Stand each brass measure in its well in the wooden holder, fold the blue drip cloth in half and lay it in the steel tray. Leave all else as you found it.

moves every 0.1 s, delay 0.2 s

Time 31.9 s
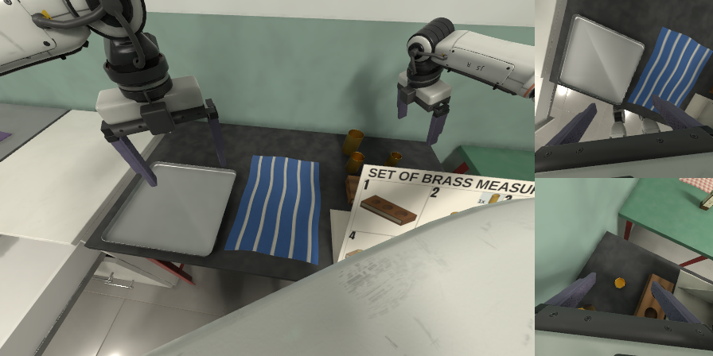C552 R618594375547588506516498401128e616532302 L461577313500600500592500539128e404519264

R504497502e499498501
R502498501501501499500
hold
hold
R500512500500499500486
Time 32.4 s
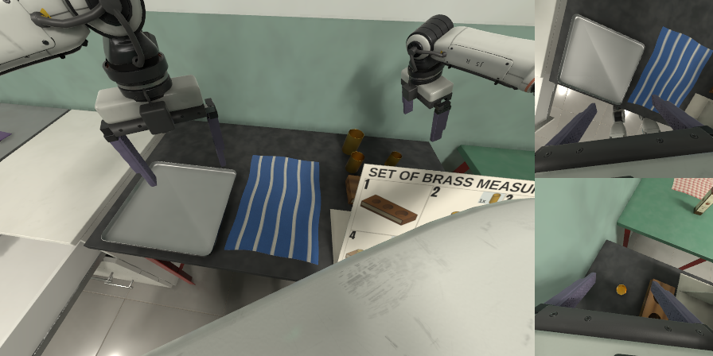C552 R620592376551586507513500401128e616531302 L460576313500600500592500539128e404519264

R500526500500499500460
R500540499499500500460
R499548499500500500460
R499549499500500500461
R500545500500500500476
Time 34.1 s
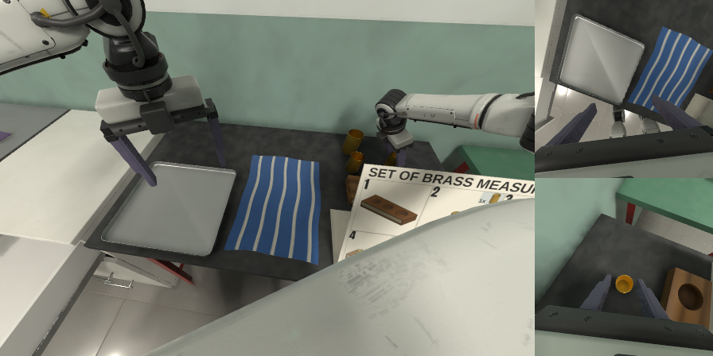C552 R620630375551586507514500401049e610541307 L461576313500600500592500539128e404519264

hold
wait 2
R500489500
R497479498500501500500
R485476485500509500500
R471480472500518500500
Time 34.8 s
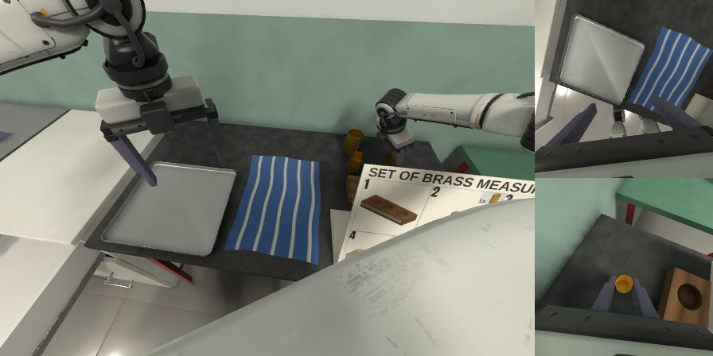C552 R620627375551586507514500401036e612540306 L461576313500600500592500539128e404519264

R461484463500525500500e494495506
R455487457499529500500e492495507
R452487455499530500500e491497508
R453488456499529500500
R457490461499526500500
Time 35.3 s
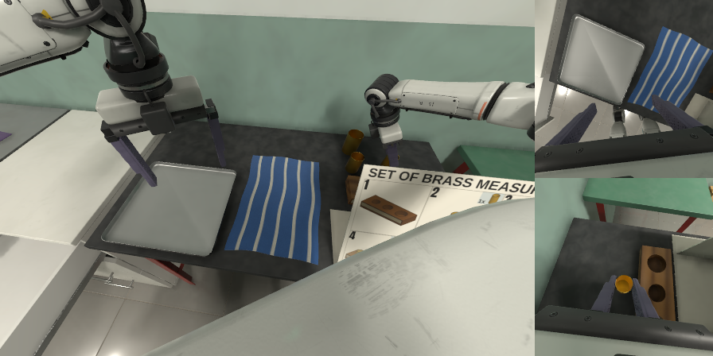C552 R601617358550586488475501403036e609538308 L461577313500600500592500539128e404519264

R464495467499522500500
R477505479500514501500
R489513490500507501500
R496511496
hold
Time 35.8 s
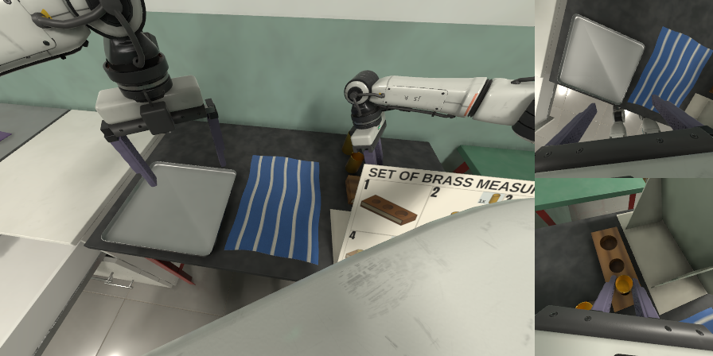C552 R584616341541586470441500419036e607539310 L461577313500600500592500539128e404519264

hold
hold
hold
R500501501
R500503500499500499500
R500505500
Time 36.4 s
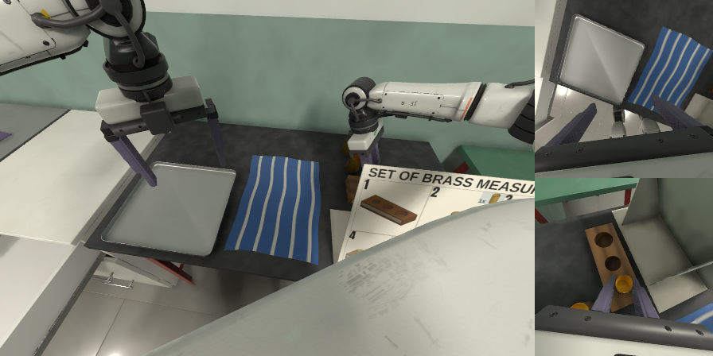C552 R583618341541586470440500420036e607539310 L461577313500600500592500539128e404519264

R500506500
R499506500
R499506500
R500505500
R500505500
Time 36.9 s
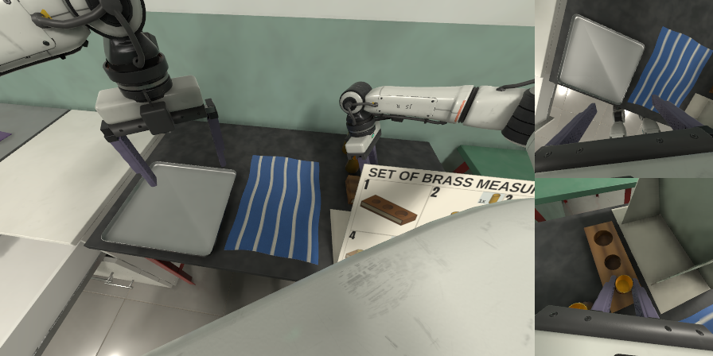C552 R583621340541585469440500420036e605541311 L461577313500600500592500539128e404519264

R500506500
R500506500
R500505500
R500505500
R500506500
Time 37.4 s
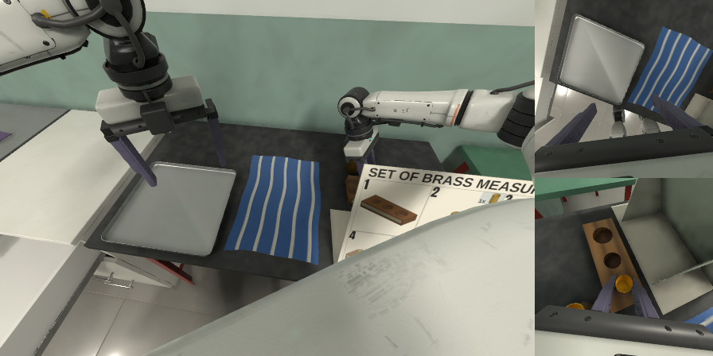C552 R583624340542585469440500420036e605542311 L461577313500600500592500539128e404519264

R500506500
R500505500
R500505500
R500506500
R500506500
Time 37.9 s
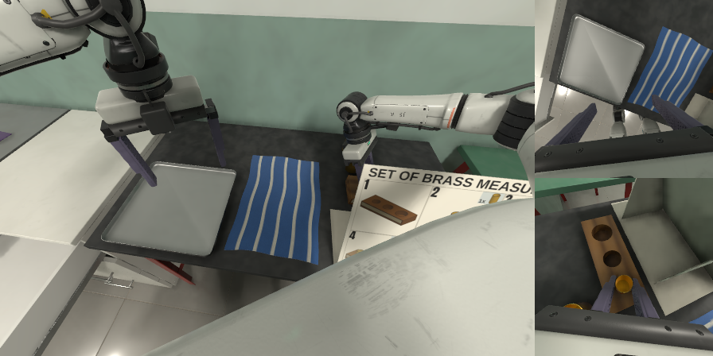C552 R583627340542585469440500420036e604543312 L461577313500600500592500539128e404519264

R500500500
hold
hold
hold
hold
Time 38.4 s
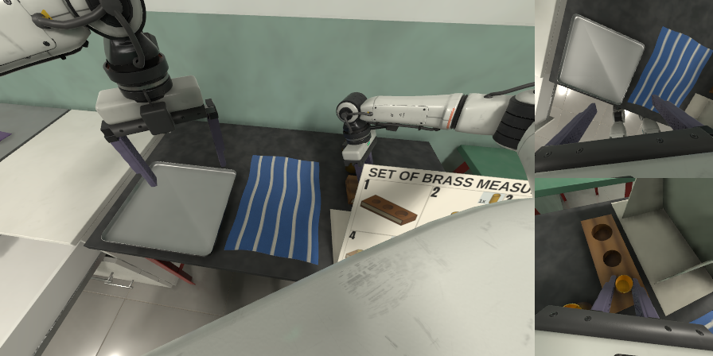C552 R583627340542585469440500420036e604543311 L461577313500600500592500539128e404519264

hold
R500500500500500500515
hold
hold
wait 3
R500499500
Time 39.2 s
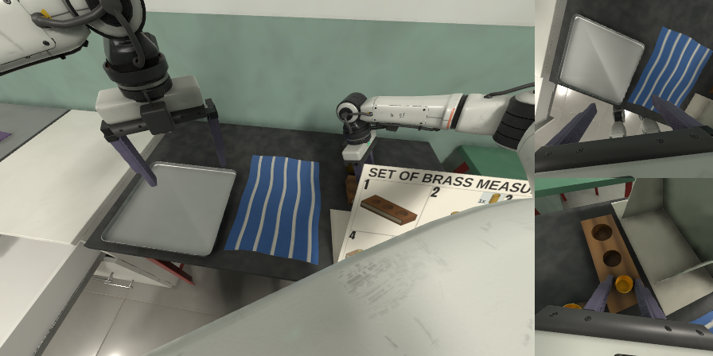C552 R583627340542585469440500420051e604543311 L461577313500600500592500539128e404519264

R500490501
R500479503499499500511
R499475520499495500500
R498477541500490500522
R497483553500487500500
R497488554500486500505
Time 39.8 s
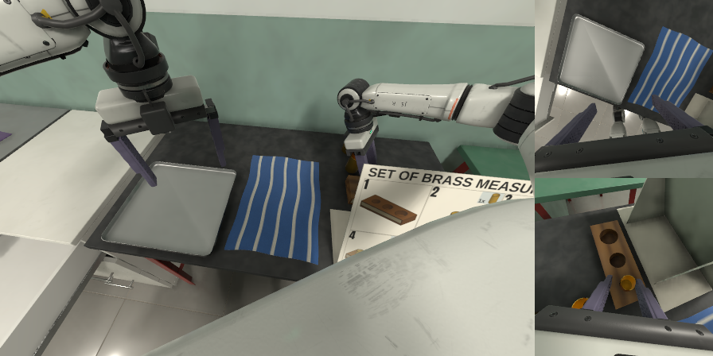C552 R582617350544585472446499416073e601540314 L461577313500600500592500539128e404519264

R498492543501488500500
R499495530501491500500
R500498516
R500500506
hold
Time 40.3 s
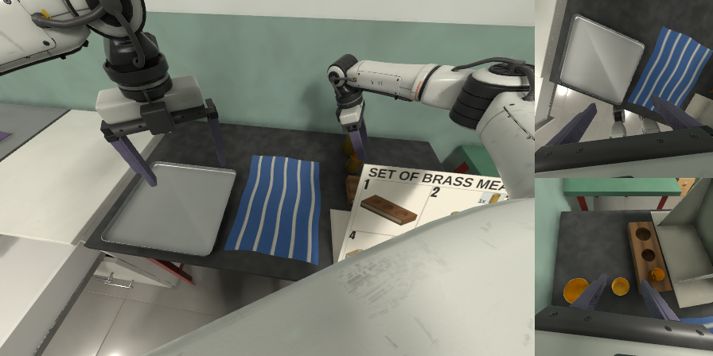C552 R581613369547586479462499407078e588539321 L461577313500600500592500539128e404519264

hold
R500508500501500500492
R500515500501499500490
R501519500
R500519500
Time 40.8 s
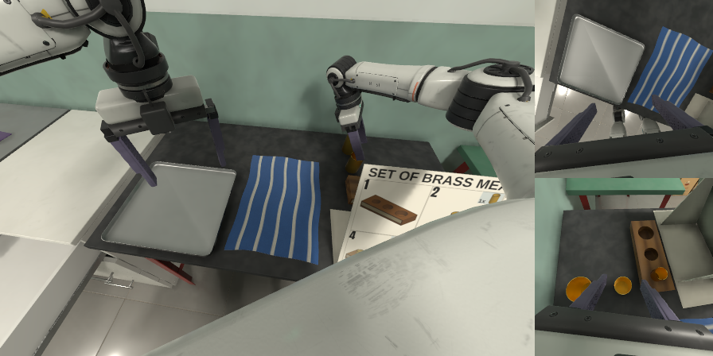C552 R581616369548586481463500407078e588541321 L461577313500600500592500539128e404519264

R500520500501500500497
R500519501
R500518500
R500514500
R500508500
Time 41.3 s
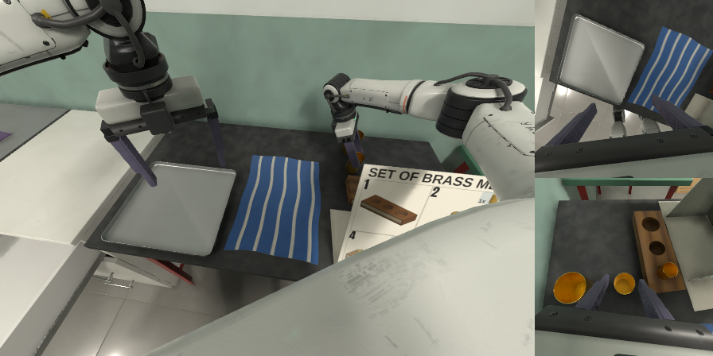C552 R581627370548586482463501407068e586545321 L461577313500600500592500539128e404519264

R500503500
hold
R500500500500500500463
hold
hold
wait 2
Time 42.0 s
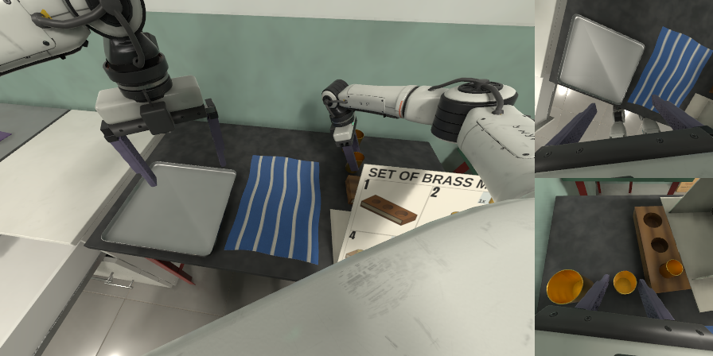C552 R581629370548586482463501407068e585546321 L461577313500600500592500539128e404519264

hold
hold
hold
R500490500
R501480499
R503469495500502500500
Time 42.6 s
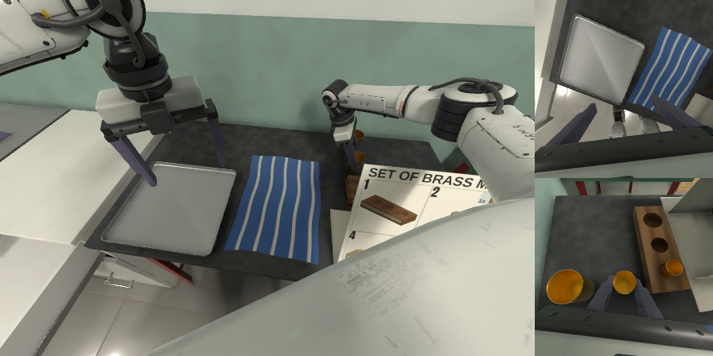C552 R581627369548586482463501407045e586546321 L461577313500600500592500539128e404519264

R508464487499504500500
R517469473499507500500
R526480459499510500500
R530491452499512500500
R530498451499512500500
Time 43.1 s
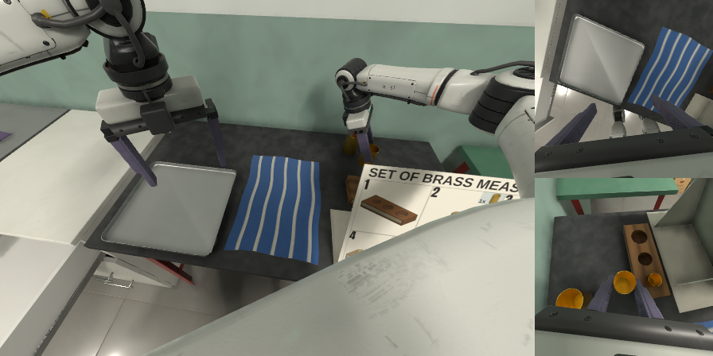C552 R589612359546586478455501411045e601539314 L461577313500600500592500539128e404519264

R526502458499511500500
R520506467499509500500
R512511480499505500500
R505514491499502500500e503499497
R501510498
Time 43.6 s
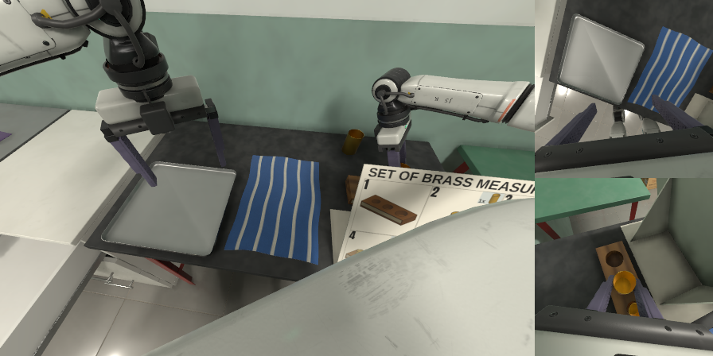C552 R601614339541586470440500420045e617538301 L461577313500600500592500539128e404519264

hold
hold
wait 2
R500501500
R500503500500500499500
R500505500
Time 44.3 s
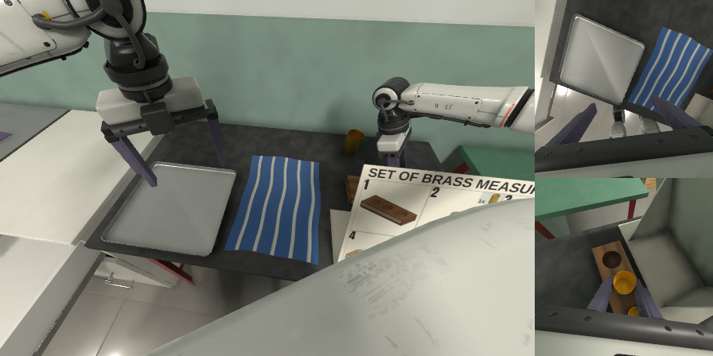C552 R601617338541586469440500420045e616538301 L461577313500600500592500539128e404519264

R500506500
R500506500
R500505501
R500505501501500500500
R500505500
